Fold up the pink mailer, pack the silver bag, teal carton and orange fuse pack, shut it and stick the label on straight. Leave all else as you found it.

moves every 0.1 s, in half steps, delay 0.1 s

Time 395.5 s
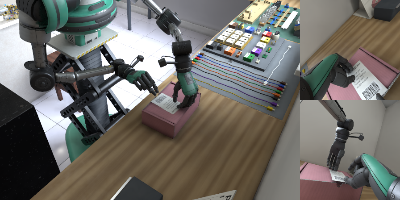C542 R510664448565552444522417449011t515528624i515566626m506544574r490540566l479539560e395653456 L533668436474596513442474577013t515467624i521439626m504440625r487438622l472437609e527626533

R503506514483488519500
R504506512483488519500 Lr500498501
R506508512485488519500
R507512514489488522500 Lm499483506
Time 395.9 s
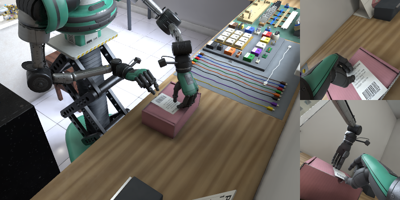C542 R510665451562554443538416462011t515528624i515566626m506544574r490540566l479539560e393653454 L533668436474596513442474577013t515467624i521439625m504440625r488438622l472437609e527626533

R512514512493490522500 Lr500499501
R514514507499494516500
R512510502504498508500 Li500495502m499482506
R508506500504500504500
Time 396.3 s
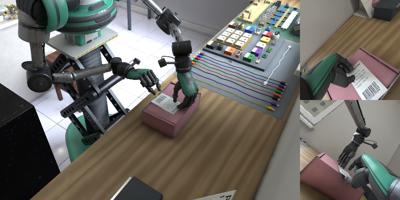C542 R512668453558560445551420468011t515528624i515566626m506544574r490540566l479539560e393653454 L533668436474596513442474577013t515467624i521439625m504440625r488438622l472437609e527626533

hold
hold
Lr499499500
R506502494 Li500495501m499482506
R508502492
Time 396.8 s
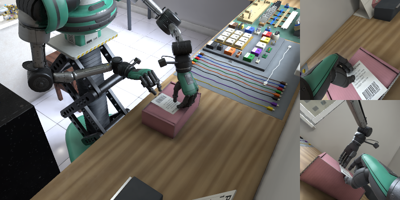C542 R512668454557561445552421467011t515528624i515566626m506544574r490540566l479539560e393653454 L533668436474596513442474577013t515467624i521439626m504440625r487438622l472437609e527626533

R510500492
R512500492 Lm499481506
R512502492 Li500495501
R510502492
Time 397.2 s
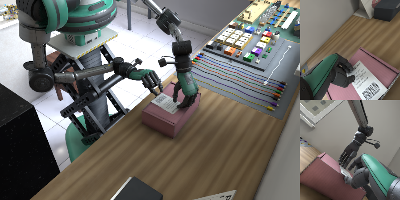C542 R514668452557561445552421467011t515528624i515566626m506544574r490540566l479539560e394653454 L533668436474596513442474577013t515467624i521439626m504440625r487438622l472437609e527626533

R508502492 Lr501500500
hold
R502502498 L502502498500500500500i500496501
Lm500481506r500501500
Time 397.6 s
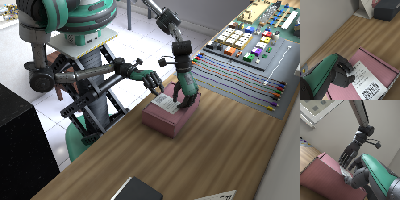C542 R515668452557561445552421466012t515528624i515566626m506544574r490540566l479539560e395653454 L533668436474596513442474577014t515467624i521438626m504439625r488438622l472437609e527626533

Li500499500m500482505
Rt501500500 Li500503499m500485504
Li500504499m500486504
Lm500487503
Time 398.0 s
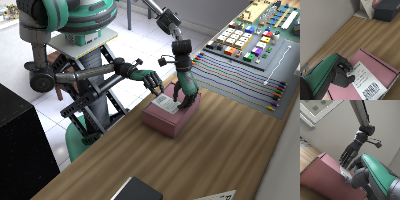C542 R515668452557561445552421466012t515528624i515566626m506544574r490540566l479539560e395653454 L533667436475596512442475577016t515468624i521436626m504435627r488439622l472437609e527626533

L502510500m500488503
L502512500m500489503
L502514500
R502500496 L500516500m499490503
R504500496 L500518502
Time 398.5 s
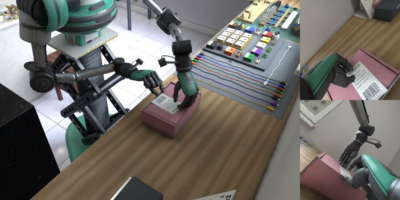C542 R515668452557561445552421466012t515528624i515566626m506544574r490540566l479539560e395653454 L534668436475596512442475577015t515468624i521439626m504436626r488439622l472437609e527626533

R504500496 Lm499490504
R506498496
Lm500490504
R506496496
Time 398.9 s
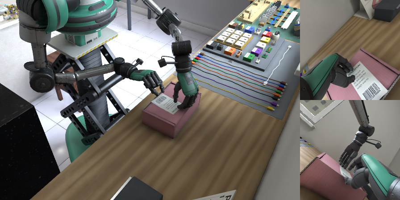C542 R515668452557561446552421466013t515526625i515566626m506544574r490540566l479539560e395653454 L534668436475596512442475578014t515468624i521439626m504437625r488439622l472437609e527626533

R504496496 Lm500491504
R506494494t501504499
R506492494t501505499
Rt501507499 Lm499491505
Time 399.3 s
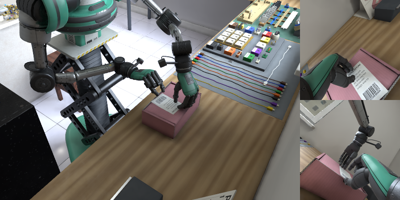C542 R516667451557561446552422466016t515524625i515566626m506544574r490540566l479539560e395653454 L534668436475596512442475578014t515468624i521439626m504438625r488439622l472437609e527626533

R504496496 Lm499492505
Rt501510499
Rt501511498
R504498496t501511498 Lm500492504
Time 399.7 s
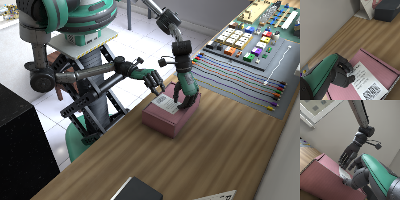C542 R516666451557562446552422466016t515523625i515566626m506544574r490540566l479539560e395653454 L534668435475596512442476578014t515468624i521439626m504438626r488439622l472437609e527626533

R504498496t501511498
hold
R502496496
Rt501510498
R504496498t500503499 Lm500492503
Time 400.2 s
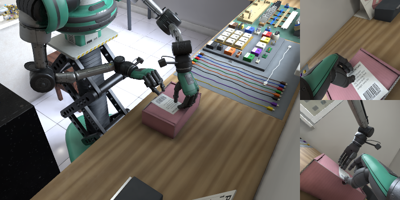C542 R516666451557561445552421466008t516532624i515566626m506544574r490540566l479539560e395653454 L534668435475596512442476578014t515468624i521439626m504439626r488439622l472437609e527626533

R502496500t499496501
R502496500t499494501
hold
Rt500497500 Lm499492504
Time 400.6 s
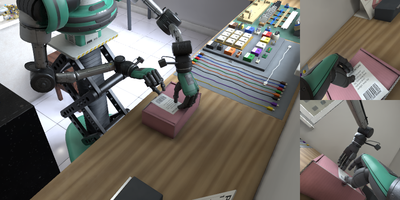C542 R516665451557561445552421466010t515529624i515566626m506544574r490540566l479539560e395653454 L534668435475596512442475578013t515468624i521439626m504439625r488439622l472437609e527626533

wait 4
R500498502
hold
hold
hold
R500504502
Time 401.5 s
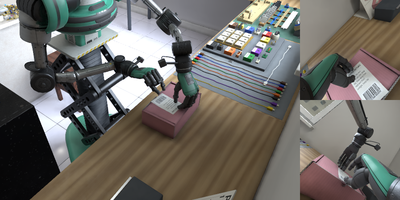C542 R516665451557561445552421466012t515528624i515566626m506544574r490540566l479539560e395653454 L534668435475596512442475578013t515468624i521439626m504439625r488439622l472437609e527626533

R498508504
R498508504
R500506502
R502504500
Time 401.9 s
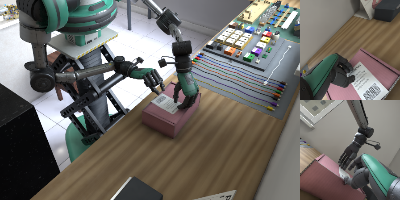C542 R515666452557561445552421466012t515528624i515566626m506544574r490540566l479539560e395653455 L534668435475596512442475578013t515468624i521439626m504439625r488439622l472437609e527626533

R504502498
R506502496 Lm500491504
hold
R504500496
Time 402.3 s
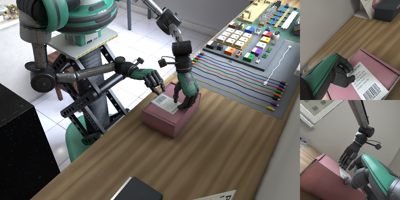C542 R516667452557561445552421466012t515528624i515566626m506544574r490540566l479539560e396653455 L534668435475596512442475578013t515468624i521439626m504439625r488439622l472437609e527626533

R506500496
hold
Rt500502500 Lm499492504
Rt501502500
hold
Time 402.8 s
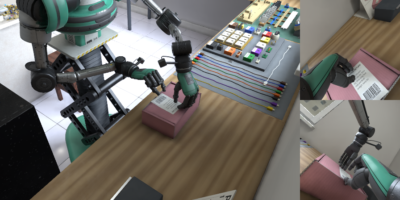C542 R517666452557561445552421466013t514526624i515566626m506544574r490540566l479539560e396653455 L534668436475596512442475578014t515468624i521439626m504439625r488439622l472437609e527626533

R502502496498500498500t501503500
R500504498492500490500
R500506498487502481500
R498506498485502477500t501503500
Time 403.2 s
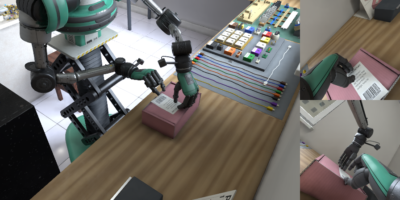C542 R516666452560557443548418469013t515527625i515566626m506544574r490540566l479539560e396653454 L534668435475596512442476578014t515468624i521439626m504439625r488439622l472437609e527626533

R498506498485500475500t501503500
R500504496485500479500t501503500 Lm500493504
R502500496489500484500
R504498494492500490500
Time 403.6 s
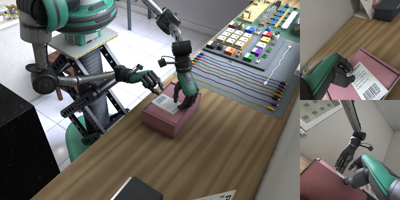C542 R515666452567542439536410477012t515527625i515566626m506544574r490540566l479539560e398653452 L534668435475596512442476578014t515468624i521439626m504438625r488439622l472437609e527626533

R506494494
R506492492t501504499 Lm499494504
R508492492
R508494492
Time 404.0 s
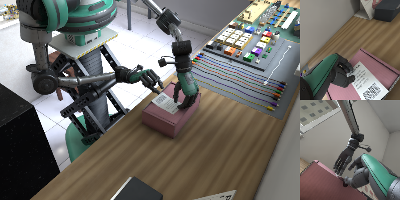C542 R515665453568538437532408479012t514528625i515566626m506544574r490540566l479539560e399653451 L534668435475596512442476578014t515468624i521439626m504438626r488439622l472437609e527626533

R508494492 Lm500494503
Rt502499500
R504500496t502497501
Rt502495501
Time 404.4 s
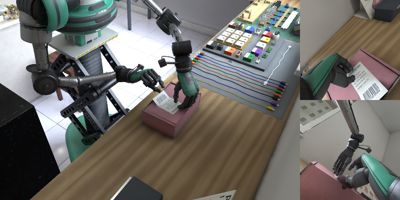C542 R516663452568537437532407480007t515533623i515566626m506544574r490540566l479539560e399653451 L534668435475596512442476578013t515468624i521439626m504439626r488439622l472437609e527626533

hold
Rt502494501
R500504494500500498500t502494502
R498504490498500496500t502494502
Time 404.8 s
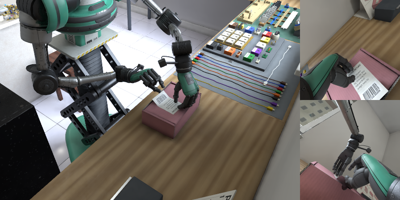C542 R516663452569537437532407480009t515530624i515566626m506544574r490540566l479539560e399653451 L534668435475596512442476578013t515468624i521439626m504439626r488439622l472437609e527626533

R498504488496500496500
R499504486t500494501
R499506486498500498500t498494501
R501506484 Lm499495502
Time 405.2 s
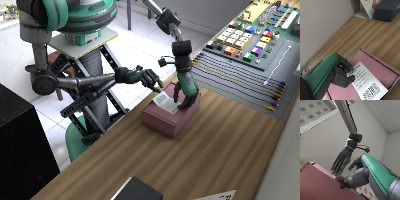C542 R515663450570535437529406481012t518527625i515566626m506544574r490540566l479539560e398653449 L534668436475596512442476578014t515468624i521439626m504439626r488439622l472437609e527626533

R498502490t498500500
R498500492t498503499
R498500494502500504500
R502502494504500506500
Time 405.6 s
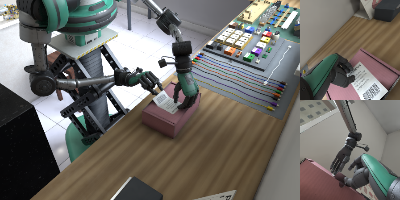C542 R515664448570534437529406481014t515526625i515566626m506544574r490540566l479539560e398653448 L534668435475596512442475578013t515468624i521439625m504439625r488439622l472437609e527626533

R502502496504500504500t500501500 Lm500493504
hold
hold
hold
R504500496506502508500
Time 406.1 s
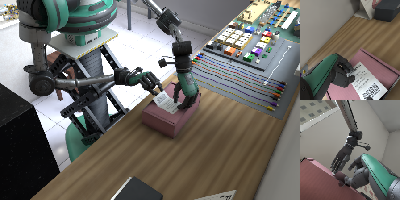C542 R515664447569537438531407480012t515527625i515566626m506544574r490540566l479539560e397652448 L534668435475596512442475578013t515468624i521439625m504439625r488439622l472437609e527626533

R506500494513504515500t500501500i500499500
R508502494515506517500t501505499i501494499r500500499
R508504494515508517500t500503500i500497500r500500501
R506506494515506517500i500498499r499500500
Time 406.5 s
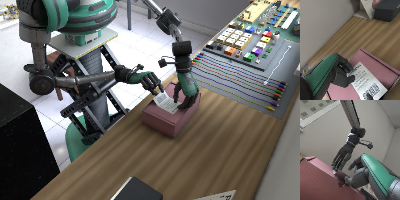C542 R515664446564547439538412472010t515529624i515564625m506544574r490540566l479539560e396653450 L534668435475596512442475578013t515468624i521439625m504439625r488439622l472437609e527626533

R504504496515506515500t500506499i500495499m500500499r500500499l500500499
R504504498512504510500t500503500i500496500m500500501r499500500l500499500
R502506502508502508500t500502499i500499500m499500500r501500500
R500506502t501505499i501495499m500500499r500500499l500500499
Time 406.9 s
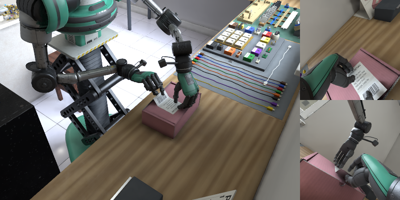C542 R516666446556560442545420461002t515534624i516559625m506544574r490540565l479539559e397654455 L534668435475596512442475578013t515468624i521439625m504439625r488439622l472437609e527626533

R498504502t500503500i500497500m499500500r500500501l500501500 Lm499492504
R498504500t500502501i500498501m500500501l500500501
Rt499501501i500499501m500500501r500500501l500500501
R500502500t499503501i500497501
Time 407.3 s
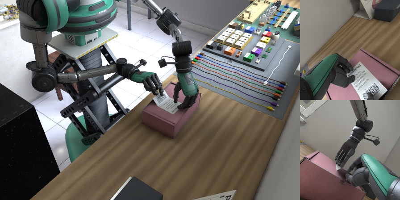C542 R515667446554561443547421460000t515537624i516556625m506543574r490540566l479539559e397654456 L534668435475596512442475578013t515468624i521439625m504439625r488439622l472437609e527626533

Rt500504500i501495500 Lm500492505
Rt500505500
Rt501504499i501494499
Rt501509497i501490497m500500498r500500498l501500498
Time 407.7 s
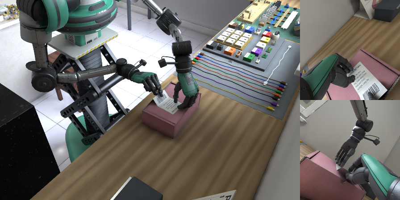C542 R515667446554561443547421460000t515539625i516553626m506544574r490540566l478539560e396654456 L534668435475596512442475578013t515468624i521439625m504440625r488439622l472437609e527626533

Rt501513495i502485494m500500497r500500497
Rt502516494i503485494m500500497l501500497 L498514504m499491504
Ri503485494m500500497r500500497 L498506506
Rm500500497r500500497l501500497 L500498508
